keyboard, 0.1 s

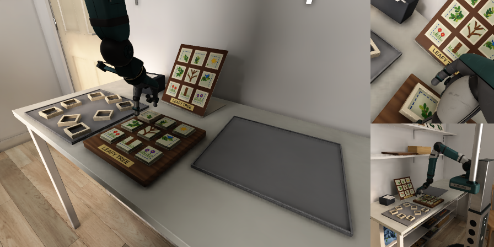R -128 286 605, -9 99 6, 58 0 81, 49, tips 15 3 124, 16 90 125, 6 44 71. Camera 351, 1 50 87, 100 -2 0

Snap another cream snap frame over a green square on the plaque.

> a26 r5 k1 q4 l1 x1
